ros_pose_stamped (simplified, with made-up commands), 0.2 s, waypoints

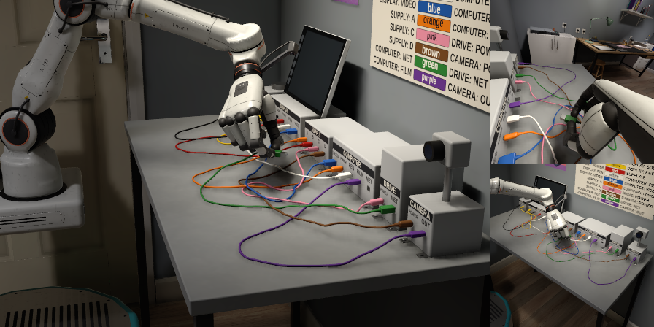R 602 -417 870, 32 -26 -91, -61 -79 1, 1, tips 25 51 154, 26 82 156, 9 64 89, -15 62 79, -31 59 72. Base. Camera 196 -1813 1327, 23 92 -31, 97 -24 -1
pose: {position: {x: 0.6023, y: -0.4167, z: 0.8705}, orientation: {x: 0.925, y: -0.315, z: 0.199, w: 0.072}}
gripper: {position: 0.0006}
thumb: {thumb_x: 0.0249, thumb_y: 0.0510, thumb_z: 0.1540}
index: {index_x: 0.0256, index_y: 0.0820, index_z: 0.1560}
middle: {middle_x: 0.0089, middle_y: 0.0638, middle_z: 0.0886}
ring: {ring_x: -0.0149, ring_y: 0.0616, ring_z: 0.0790}
little: {little_x: -0.0315, little_y: 0.0593, little_z: 0.0718}
base: {forward: 0.0000, left: 0.0000, turn_left: 0.000}

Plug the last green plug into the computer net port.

pose: {position: {x: 0.6167, y: -0.4725, z: 0.8609}, orientation: {x: 0.953, y: -0.214, z: 0.210, w: 0.041}}
gripper: {position: 0.0000}
thumb: {thumb_x: 0.0258, thumb_y: 0.0630, thumb_z: 0.1485}
index: {index_x: 0.0277, index_y: 0.0710, index_z: 0.1505}
middle: {middle_x: 0.0089, middle_y: 0.0647, middle_z: 0.0887}
ring: {ring_x: -0.0143, ring_y: 0.0621, ring_z: 0.0779}
little: {little_x: -0.0305, little_y: 0.0591, little_z: 0.0726}
base: {forward: 0.0005, left: 0.0000, turn_left: 0.000}
